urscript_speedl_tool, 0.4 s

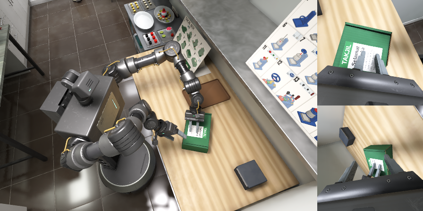R 20 974 410, 64 76 -14, -74 65 17, 80. L 118 1084 502, -7 82 -57, -97 7 22, 28. Base. Camera 1183, -7 84 54, 100 9 0

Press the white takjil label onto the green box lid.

speedl(in_tool([0.009, -0.001, -0.003, 0.00, 0.00, 0.00]), a=5) # right
rq_move(71) # right
speedl(in_tool([-0.006, 0.000, 0.011, 0.00, 0.00, 0.00]), a=5) # left
rq_move(190) # left
set_base([0.000, 0.000, 0.000])
